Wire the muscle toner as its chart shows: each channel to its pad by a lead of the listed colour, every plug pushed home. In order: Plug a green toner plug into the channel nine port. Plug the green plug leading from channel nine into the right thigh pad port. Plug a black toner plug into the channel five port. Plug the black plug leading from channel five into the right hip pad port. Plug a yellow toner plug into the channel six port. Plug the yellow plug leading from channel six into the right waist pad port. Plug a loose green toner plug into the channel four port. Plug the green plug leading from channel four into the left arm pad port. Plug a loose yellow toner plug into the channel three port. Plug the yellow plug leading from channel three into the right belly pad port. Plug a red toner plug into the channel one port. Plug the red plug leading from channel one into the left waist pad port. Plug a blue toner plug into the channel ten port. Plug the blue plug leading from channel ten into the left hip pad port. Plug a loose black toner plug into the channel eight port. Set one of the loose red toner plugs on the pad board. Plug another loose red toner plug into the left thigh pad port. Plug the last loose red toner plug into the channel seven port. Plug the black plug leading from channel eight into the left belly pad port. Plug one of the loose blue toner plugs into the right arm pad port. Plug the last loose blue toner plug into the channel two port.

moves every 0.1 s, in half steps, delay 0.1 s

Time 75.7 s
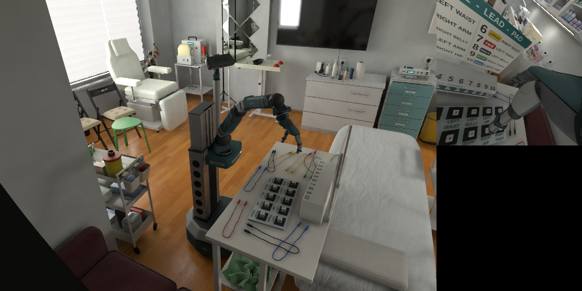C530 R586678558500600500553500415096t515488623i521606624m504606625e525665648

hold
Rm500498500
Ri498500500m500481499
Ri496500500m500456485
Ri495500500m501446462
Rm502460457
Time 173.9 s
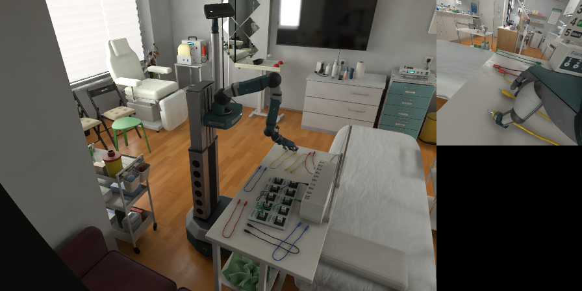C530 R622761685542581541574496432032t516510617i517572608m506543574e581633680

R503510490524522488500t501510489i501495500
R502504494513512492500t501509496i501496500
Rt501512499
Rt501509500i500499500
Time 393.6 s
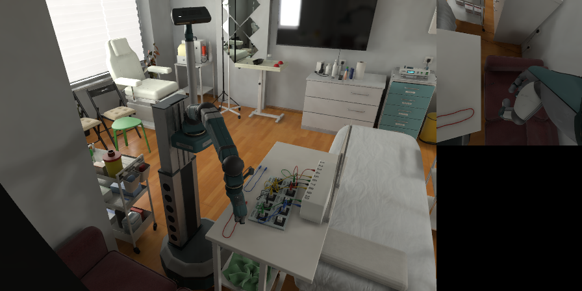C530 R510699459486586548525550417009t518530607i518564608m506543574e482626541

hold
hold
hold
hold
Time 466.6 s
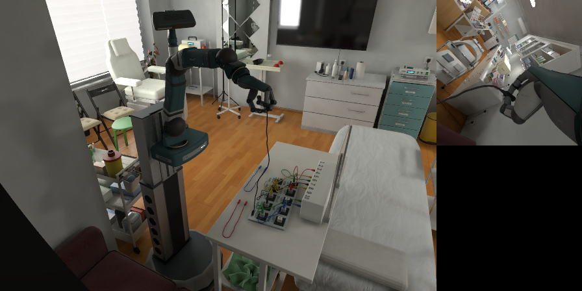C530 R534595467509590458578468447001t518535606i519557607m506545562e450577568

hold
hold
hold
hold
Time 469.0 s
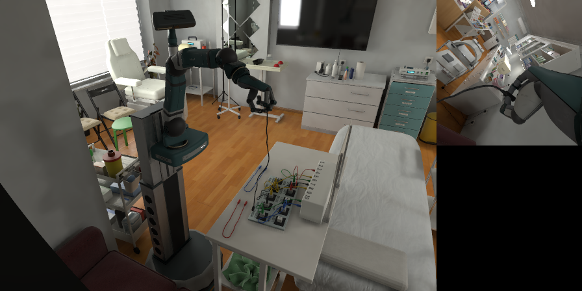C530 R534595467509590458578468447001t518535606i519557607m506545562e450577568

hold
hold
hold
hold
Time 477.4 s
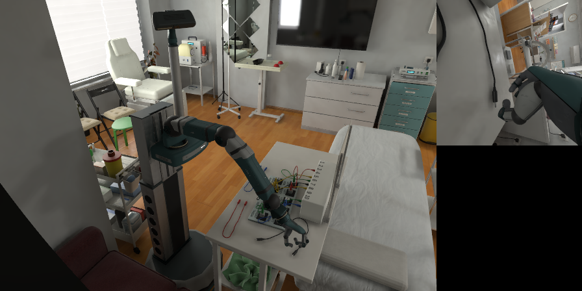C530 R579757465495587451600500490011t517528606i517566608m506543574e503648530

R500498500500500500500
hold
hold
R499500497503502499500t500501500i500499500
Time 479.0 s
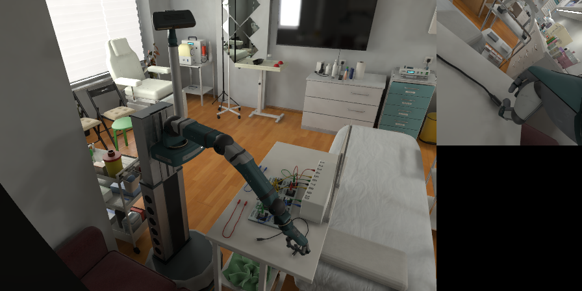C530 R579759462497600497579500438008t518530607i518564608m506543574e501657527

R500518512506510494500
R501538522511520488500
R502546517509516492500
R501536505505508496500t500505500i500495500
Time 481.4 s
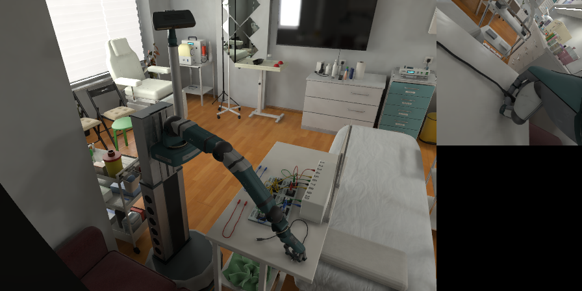C530 R577768459495599491582499443002t518533606i519558607m506543568e500666526

R501506503463448520500
R500506504459448518500
R500506504456450516500
R500508504454454512500i499500502
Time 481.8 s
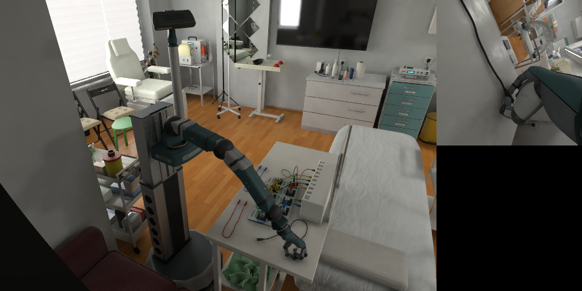C530 R577767458492591460597498478002t518533606i519558607m506543568e501662527

R498508503454460508500
R498508503458468505500t500497501i499503502
R499508502473480503500t499496501
Ri499504502
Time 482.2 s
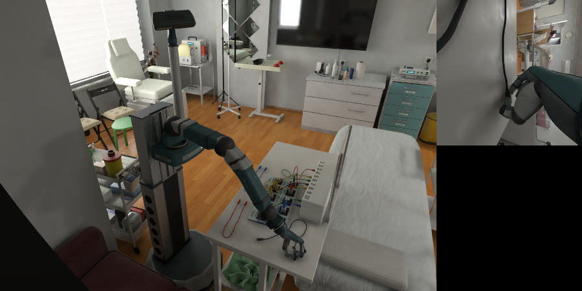C530 R578766458501576435600499501004t517531606i518559607m506543568e502661528

R498508499499498502500
Rt500504501i500497502m500500507
Ri501496501
Rt501505500i501495501
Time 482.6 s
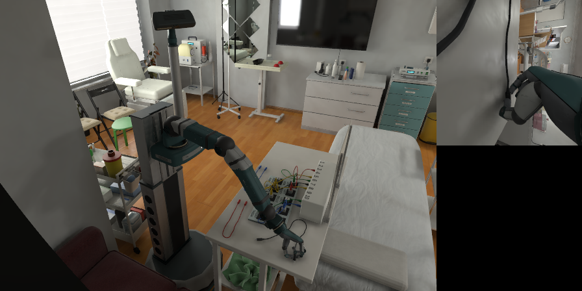C530 R578766458501575434600499501003t517532607i518557608m506543573e502661528

Rt501501498i500499499
Rt501503497i500498498m500500498
Rt502505497i501496497m500500497
Rm500500497
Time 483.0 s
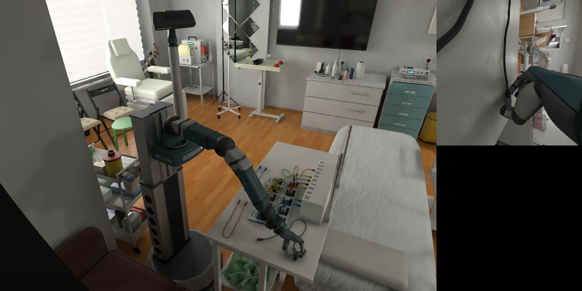C530 R578766458501575434600499501001t517534606i519557607m506543572e502661528

Rt501504498i501494498m500500497
R499506502m500500497
R499492502m500500497
R497474501m500500497
R500460500t501503498i501495498m500500497
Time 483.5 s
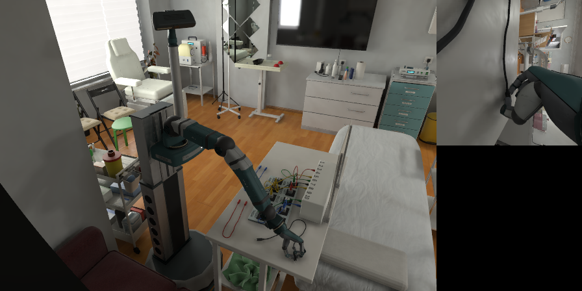C530 R578765458501576434600500501001t517534606i519557607m506543568e502658528

R500460500t500502499i500497499m500500497
R500476500t500501499i500498499m500501498
Rm500501500
hold
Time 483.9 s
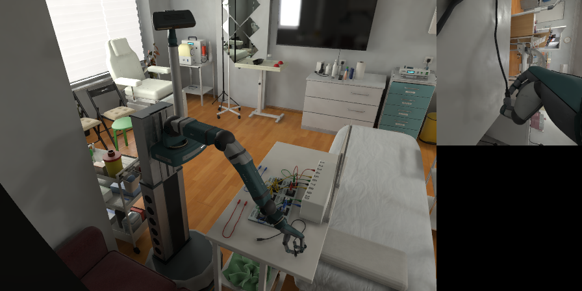C530 R578759458501575434600500501002t517533607i518557607m506544565e502653528

Rm500500501
R500494500t500502499i500497499m500500501
R500474500t501504498i501495498m500500499
R500446500t501504497
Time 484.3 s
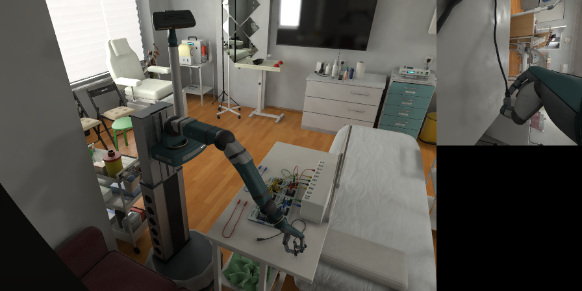C530 R578757458501575434600500501002t517534607i519557608m506544566e502651529

R501414503499498502500t500506497i501493497m500501498
R506394513500496504500
R523400544498486511500m500500498
R541424577495476516500t501508496i502492496m500500499
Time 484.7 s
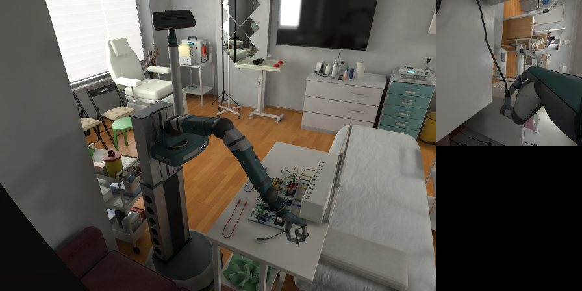C530 R580737462502575434600503506002t517534607i518557608m506545564e500634533

R550456601494466522500t501509495i502491495
R553484616492462526500t502511494i502490494
R552498622492460526500t502512493i502489493
R548500625490458525500t501511494i501490494
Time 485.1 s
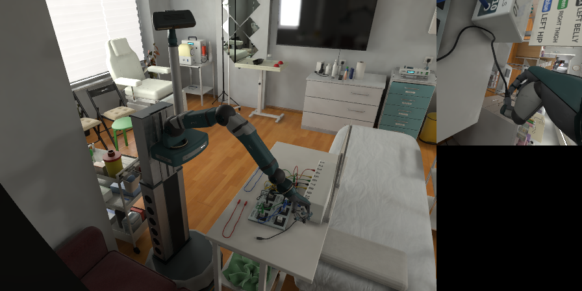C530 R591731485508572431593521532001t517534607i520556608m506545563e505627544

R543500629490458525500t502512494i501489494
R537502632491458523500t502510495
R531502634490456522500t502511494
R526500635490454522500t503512493i496489493
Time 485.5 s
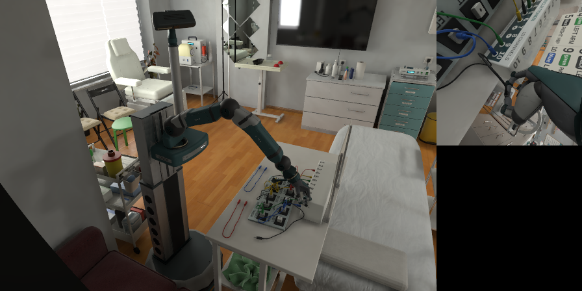C530 R599731513519568429573539556000t516534606i526554607m506545563e509624556

R519500636490454522500
R515504634488454521500
R509510628489456519500
R505524616490460517500
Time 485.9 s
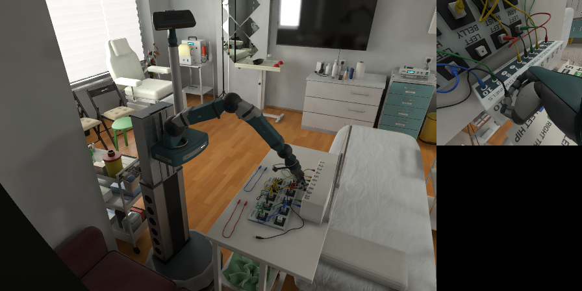C530 R603732541532566432543553573001t518534607i518556609m506545563e512622568

R504552574494474510500t502511493i503489493
R504574530t501510494i502490494
R504578505t501508496i499492495m500500499
R505568499500500500500t501506497
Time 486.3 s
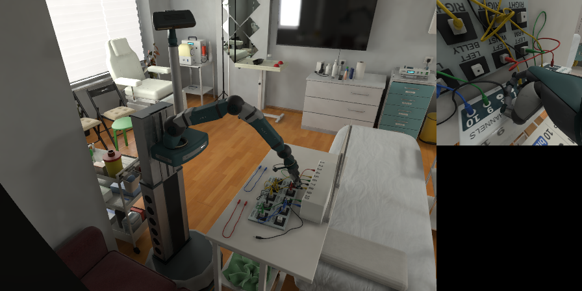C530 R604745550537566434532557575001t517534606i520556608m506545563e516631572

R504552500t502508496
R502540501t502505497i500494496
R500524500t501507497i501493497
Rt500508496i501492496
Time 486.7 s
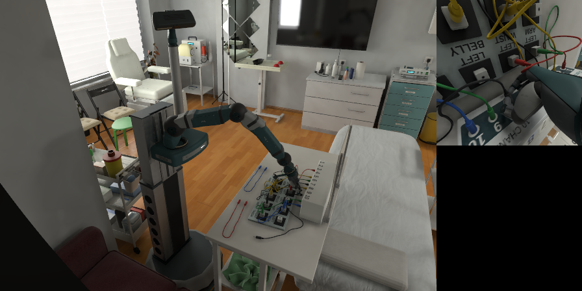C530 R605754550537566434532557575002t518534607i519556608m506545562e518638572

Rt500507497i501493497
Ri501493496
hold
hold
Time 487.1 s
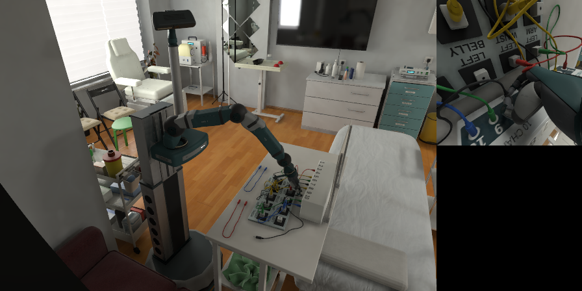C530 R605754550537566434532557575001t517534607i519556609m506545562e518638572

R497502498505510491500
R497506498509518484500
R499506497507518483500t501508496i501491495m500500501
R500504496506514485500t502510495i502490494
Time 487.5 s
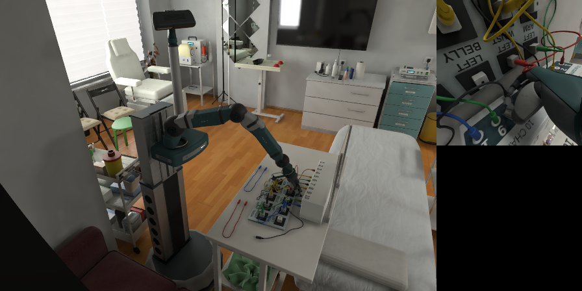C530 R604755550536566434544551574002t517534607i518556609m506545562e518638571

Rt502511494i503489494
Rt502510495i502490494
Rt501507497i498493496m500500499
R499500497
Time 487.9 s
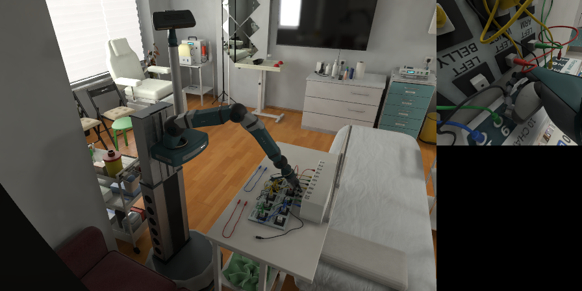C530 R604755550536566434548548574001t516534606i521556609m506545563e518638571

hold
hold
hold
hold
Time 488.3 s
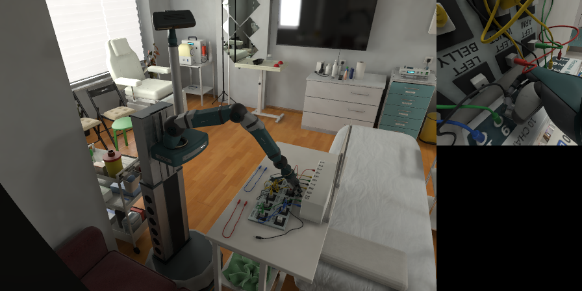C530 R604755550536566434548548574001t516534607i519556609m506545562e518638571

hold
R503504495501502498500
R505506491
R506506494
R505502496
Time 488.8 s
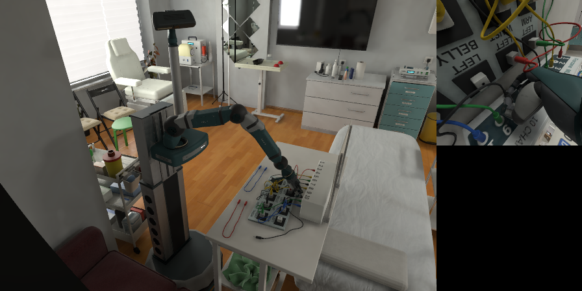C530 R605756549535566434549547573001t516534607i519556609m506545562e519639571

R504500498
R505500496
R506500497500500500500
R507498495t501508496m500500501
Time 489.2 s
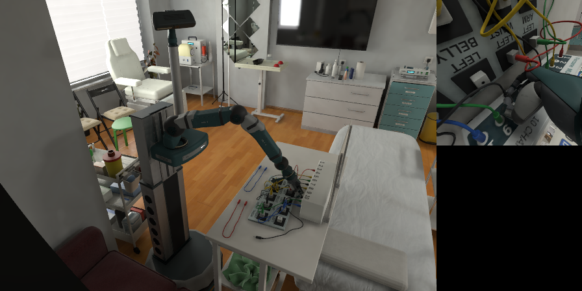C530 R606756548535566434549548573001t517534607i519556609m506545562e519640571

R509494496501502505500t501509496i501491495
R511492497503504511500t500510495i501490494
R509494501504504509500t500512494i502489493
Rt500513493i503488492
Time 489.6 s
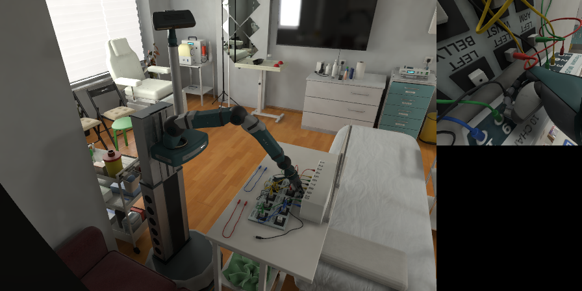C530 R607756548530569434548549573001t519534607i518556609m506545563e519641570

Rt500514492i503487491
hold
hold
hold
R495498504
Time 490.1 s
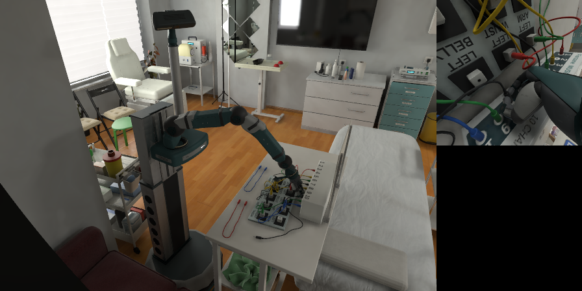C530 R607756548530569434548549573001t519534607i519556608m506545563e519641570

R486500508
R486502508500498500500t499513494i502488493
Rt499509496i502491495m500500499
Rt499507497i500493496
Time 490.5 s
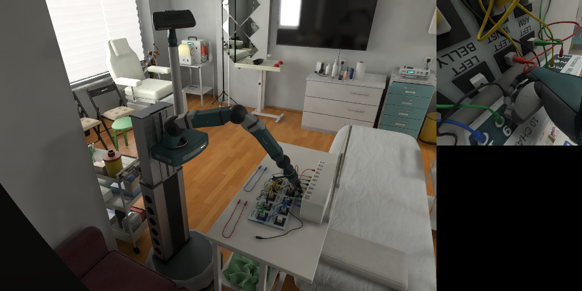C530 R605756549531569435547549573000t516535606i522556609m506545563e519639571

Rt502506498
Rt503506497
hold
hold
